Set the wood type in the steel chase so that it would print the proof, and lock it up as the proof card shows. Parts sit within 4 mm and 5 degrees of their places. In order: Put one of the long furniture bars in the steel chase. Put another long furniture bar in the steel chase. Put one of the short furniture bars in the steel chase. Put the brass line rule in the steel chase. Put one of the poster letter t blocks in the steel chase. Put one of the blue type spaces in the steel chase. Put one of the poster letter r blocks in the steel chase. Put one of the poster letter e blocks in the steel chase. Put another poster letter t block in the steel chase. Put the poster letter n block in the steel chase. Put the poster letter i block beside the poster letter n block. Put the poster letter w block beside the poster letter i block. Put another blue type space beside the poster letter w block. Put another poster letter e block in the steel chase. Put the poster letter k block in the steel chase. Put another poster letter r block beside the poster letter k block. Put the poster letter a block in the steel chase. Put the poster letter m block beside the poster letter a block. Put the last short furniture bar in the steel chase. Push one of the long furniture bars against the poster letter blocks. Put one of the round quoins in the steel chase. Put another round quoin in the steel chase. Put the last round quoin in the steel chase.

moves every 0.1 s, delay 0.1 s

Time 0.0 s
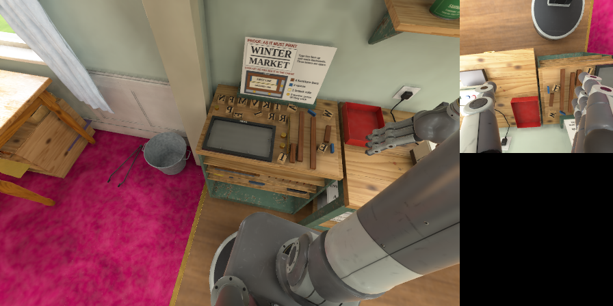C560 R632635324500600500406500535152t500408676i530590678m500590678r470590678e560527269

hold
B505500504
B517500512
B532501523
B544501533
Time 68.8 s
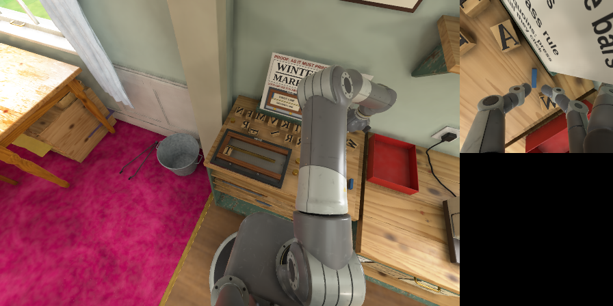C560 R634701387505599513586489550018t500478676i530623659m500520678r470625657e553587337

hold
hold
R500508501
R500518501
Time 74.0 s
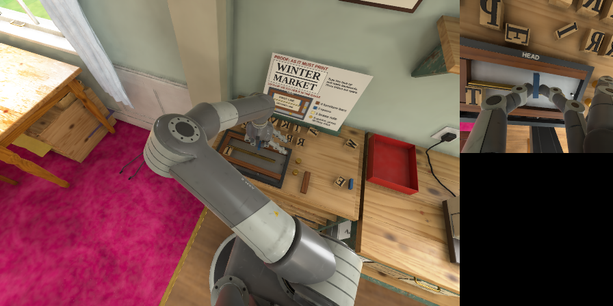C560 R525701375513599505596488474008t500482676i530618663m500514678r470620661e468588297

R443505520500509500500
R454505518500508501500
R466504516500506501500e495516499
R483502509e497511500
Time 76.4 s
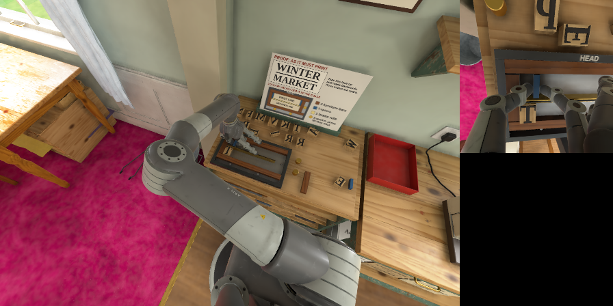C560 R503712383514599504592489462015t500480675i530618663m500519679r470620661e462603296

Rt500494501i500500501
Rt500494501
Rt500494501
Rt500493501
hold
Rt500493502
Rt500493502
hold
R498499500t500493503
R498495500t500492503
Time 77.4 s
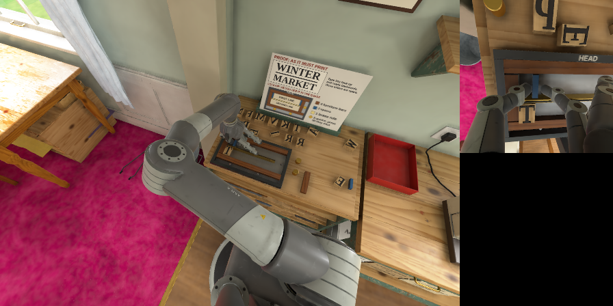C560 R504712383514599504592489462017t500478675i530618663m500519679r470620661e462603296

R498489501
R498484501
R500482500500498500500t500493501i500502498m500504500r500501499
R509486499499491500500t500492499i500504496m500513500r500503497
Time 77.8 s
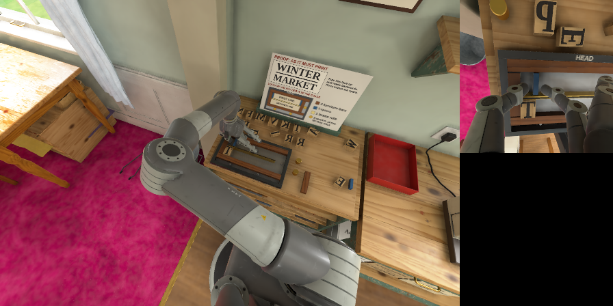C560 R503705383513599504592489464025t500471678i530618663m500519679r470620661e463598294

R519491500499482500500t500493498i500506495m500513499r500504497
R529495500499472500500t500496498i500505496r500505496e514477510
R535495500499465501500i500505496m500505500e521472515
R537495499499463501500i500504496
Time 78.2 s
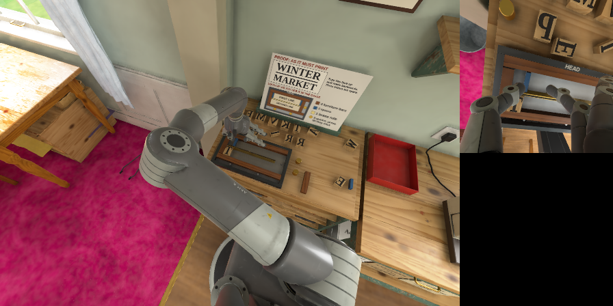C560 R513703383511599507599489496043t500465676i530621660m500531678r470623659e470588299

R538495500499462500500i500503497r500501498
R538495500498461500500i500503497r500502498
R539496500498460500500i500505496r500503497
R540497500499460500500r500503497e544474521
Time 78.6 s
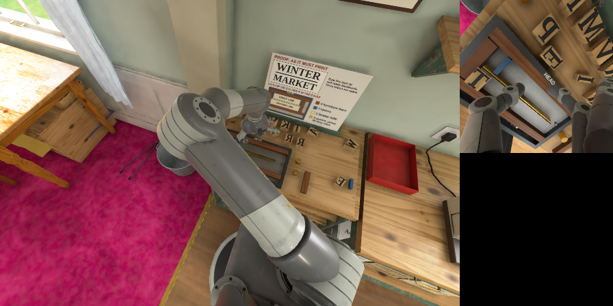C560 R532700383504599510580491560044t500465676i530622660m500533678r470621660e487573309

R540497500499459500500i500504497r500505496e545479520
R540497500498458500500i500501499
R542497500498458499500r500504496
R544498500499457499500r500501499
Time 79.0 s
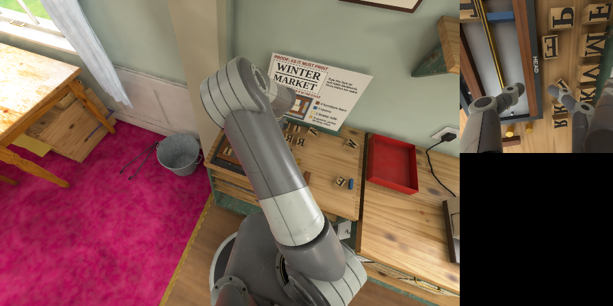C560 R547700383499600509535492593044t500465676i530625657m500533678r470625657e508564317

R544499500499455499500e549492514
R544499501499454499500i500502498e546496512
R544500501499454498500
R545500500500455498500
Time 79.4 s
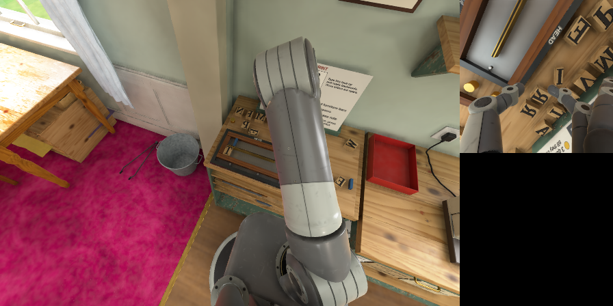C560 R569699383496600505458494591044t500465676i530623659m500533678r470625657e530562322

R543501500500456499500
R541501501500458499500e540503504
R533503501500466499500e530505503
R524503500501475499500e522504502
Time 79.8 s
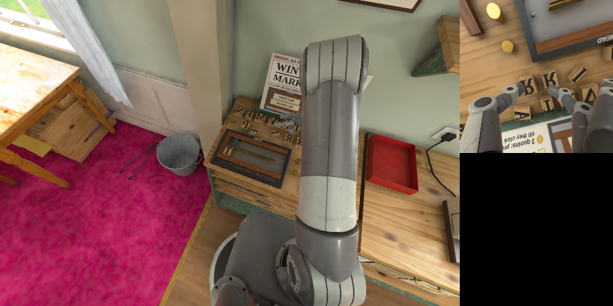C560 R585700383495600502416495553044t500465676i530623659m500533678r470625657e548563324

R513502500501486499500
R505501500
R500500500500500500500
R500500500
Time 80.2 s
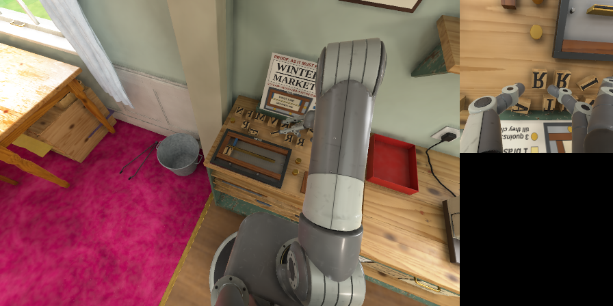C560 R590700383495600502407495537044t500465676i530623659m500533678r470625657e551563324

hold
R498508500
R495517502
R495521503
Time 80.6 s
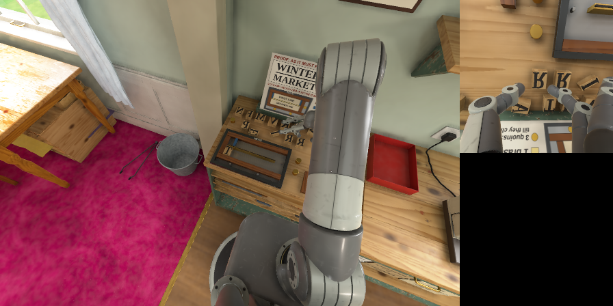C560 R589704384495600502407495537044t500465676i530623659m500533678r470625657e551565326

R497519502
R498514501
R499509500
R500507500
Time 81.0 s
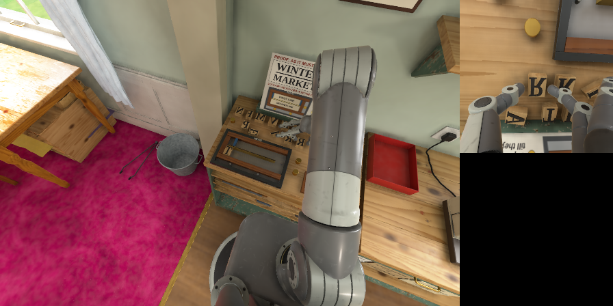C560 R588710385495600502407495537044t500465676i530623659m500533678r470625657e552570328

R500505500
R501503499m500502500
R503502498
R504501498m500503500
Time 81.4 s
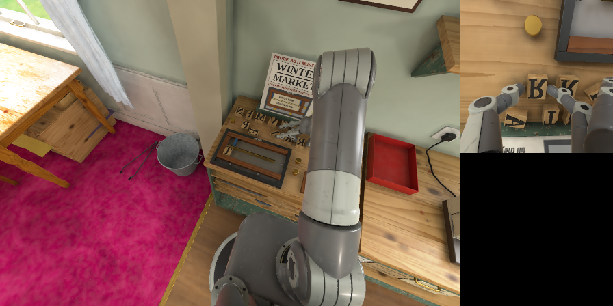C560 R589712384495600502407494537043t500465676i530623659m500531678r470625657e553570329

R504500498
hold
Rm500499500
Rt500503500i500502498m500498500
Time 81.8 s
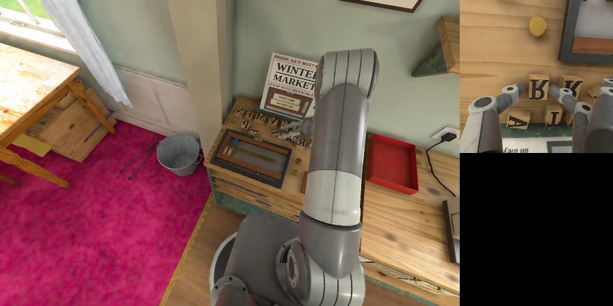C560 R590712384495600502407495537045t500465676i530623659m500533678r470625657e554570329

Rt500502500i500501499m500497500r500498501
Ri500502498m500499500r500499500
Rt500502500i500502498m500497500r500499501
Ri500500499r500497503
Rt500502500i500499501r500497503
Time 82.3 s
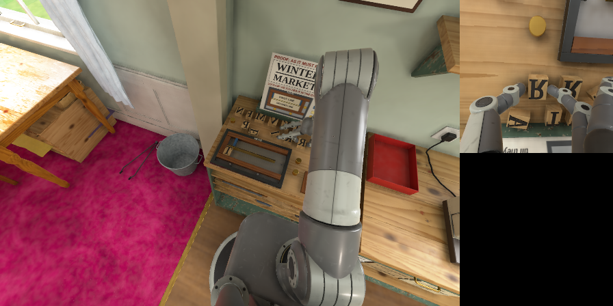C560 R590712384495600502407495537040t500467676i530621660m500531678r470624658e554570329

Rt500502500m500497500r500494505
Rt500502500i500501499r500495504
Rt500502500r500495504
Rt500502499m500497499
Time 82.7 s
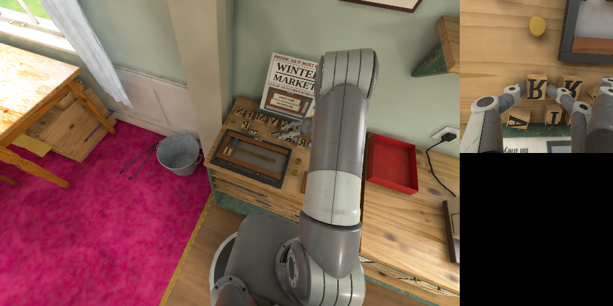C560 R590712384495600502407495537036t500469676i530620661m500529678r470618663e554570329

Ri500498501
Ri500497502
Rt500502500i500496503
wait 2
R500496500
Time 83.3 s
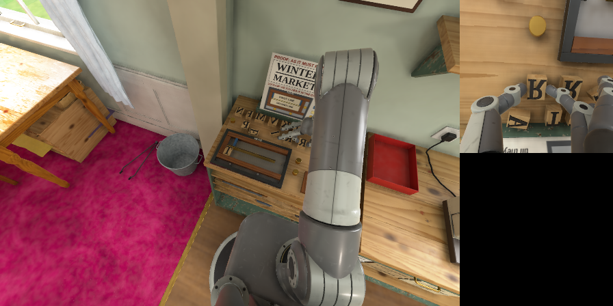C560 R590712384495600502407495537035t500470676i530616664m500528678r470616664e554570329

R500493500
R500489500
R500487500
R500485500
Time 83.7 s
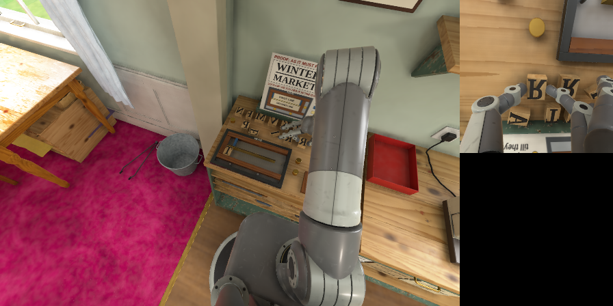C560 R590708384495600502407495537035t500470676i530615664m500528678r470616664e553567327

R498484500
R489487499e488492495
R477491498
R462492498
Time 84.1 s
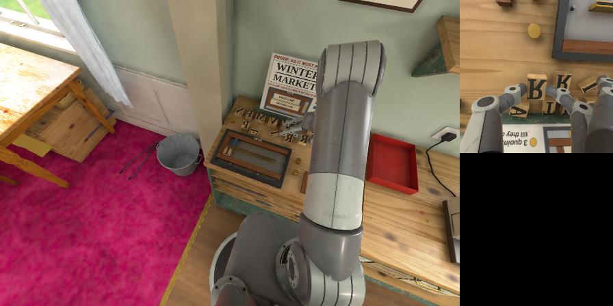C560 R586702383495600502407494537035t500470676i530615664m500528678r470616664e548563324

R452492498
R445494497
R443496496e465492491
R442497496
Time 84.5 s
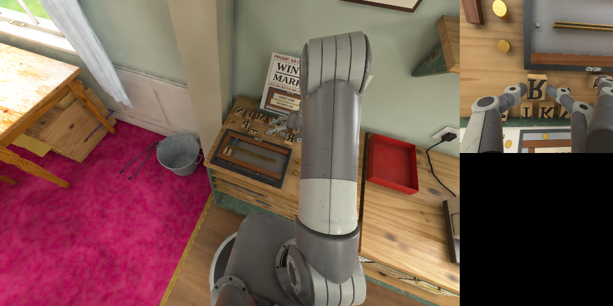C560 R565699382495600502407495537035t500470676i530615664m500528678r470616664e535558320

R442499496
R442501497
R443502497e468501492
R445504496e468503492
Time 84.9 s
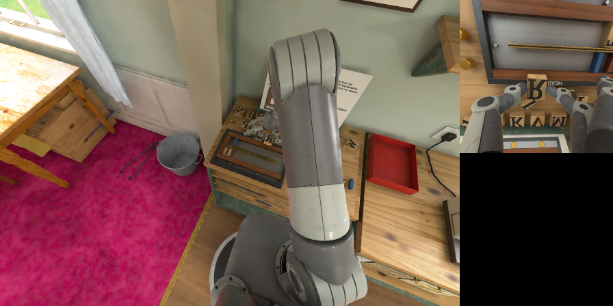C560 R536699381495600502407495538035t500470676i530615664m500528678r470616664e521557316

R449505496
R459506497
R471506499
R486504499
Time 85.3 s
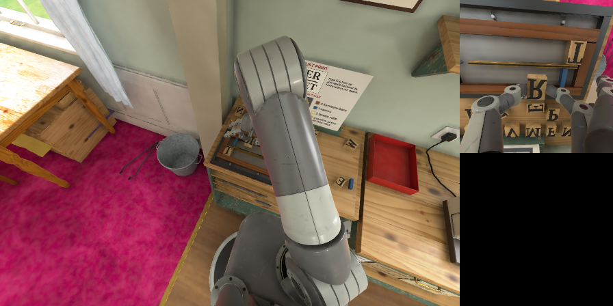C560 R519702380496600502407495537035t500470676i530615664m500528678r470616664e511559314

R496501500
R500500500
hold
hold
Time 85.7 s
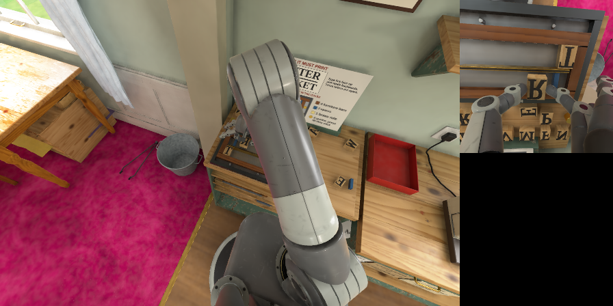C560 R516703379495600502407495537035t500470676i530615664m500528678r470616664e510559314

R501503500500499500500
R501506501
R501509501500499500500
R500510500
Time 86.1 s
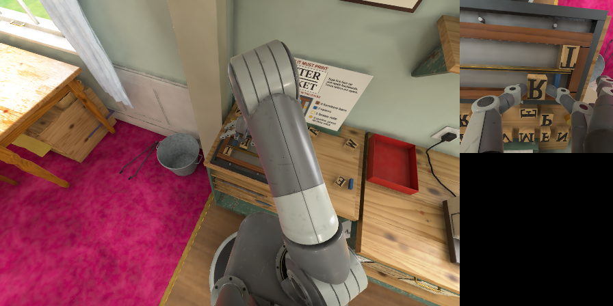C560 R516705380495600502407495536035t500470676i530615664m500528678r470616664e511561315

R500511499
R500512499
R500510500
R500507501m500499500
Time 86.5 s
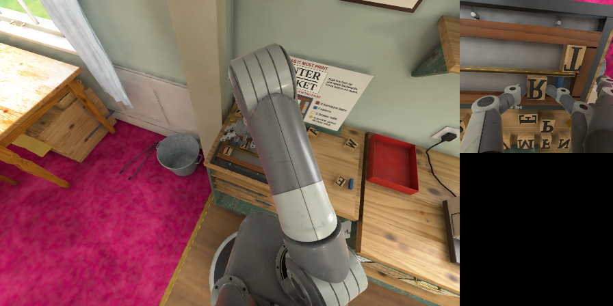C560 R516710379495600502407495536035t500470676i530615664m500528678r470616664e511563318

Rt500501500
R500501499t500499500m500501500
Rt500497500m500502500
Rt500496500m500503500
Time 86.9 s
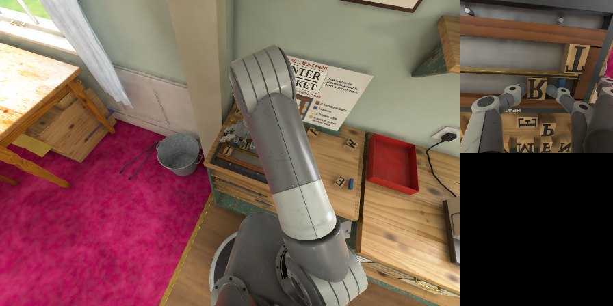C560 R516711380495600502407495536036t500469676i530615664m500529678r470616664e511564318

hold
Rt500497500i500503497r500503498
Ri500506495m500501500r500506495
R501500500500500501500i500507494m500501500r500507494
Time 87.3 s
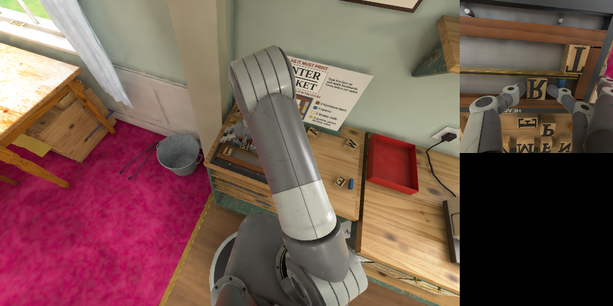C560 R516711380495600502407495536042t500466676i530616663m500532678r470618663e511564318

R502498499502500507500i500506495
R503496499505500512500i500504497r500504497e539487505
R505494499506500515500e550486505
R503495499506500515500r500501499
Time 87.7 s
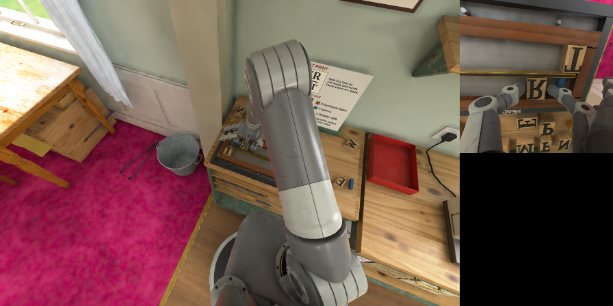C560 R516710379483598506408482535044t500465676i530624657m500532678r470624657e525560320

R496496503504500509500
R489498505
R484499505500500501500
R485500505
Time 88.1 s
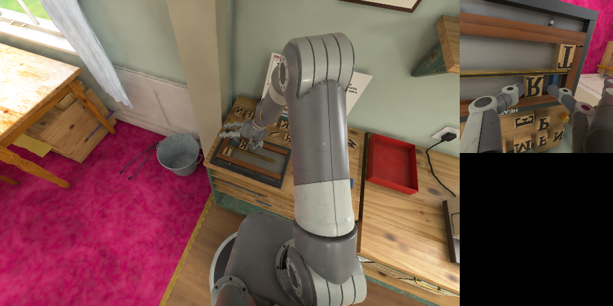C560 R514709381473596511411471534044t500465676i530624657m500533678r470624657e531559321

R487500505i500501499
R487500506
R485500506
R486500505
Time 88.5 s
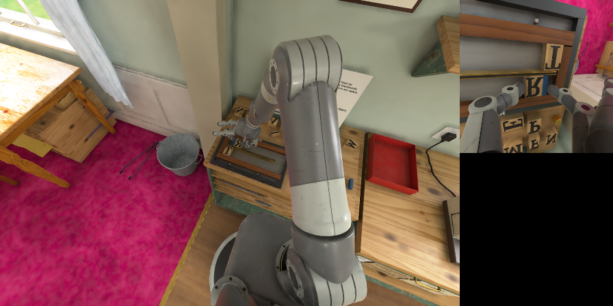C560 R507709383473596510411471535044t500465676i530625657m500533678r470624657e527561321

R490499504
R495500502
R498500501
hold
